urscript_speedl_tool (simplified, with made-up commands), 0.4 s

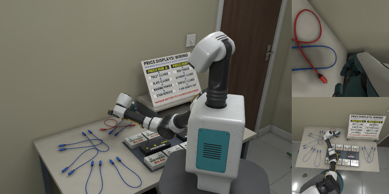R -62 842 1498, 47 87 15, -31 0 95, 9, tips 18 30 106, 18 64 108, 6 43 74, -10 40 66, -21 39 60. Base. Camera 899, 1 42 91, 100 -2 0

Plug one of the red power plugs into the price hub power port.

speedl(in_tool([0.041, -0.001, 0.065, 0.00, -0.41, 0.01]), a=5)
rq_move(230)
set_thumb([0.000, 0.000, 0.000])
set_index([0.000, 0.000, 0.000])
set_middle([0.000, 0.000, 0.000])
set_ring([0.000, 0.000, 0.000])
set_little([0.000, 0.000, 0.000])
set_base([0.000, 0.000, 0.000])
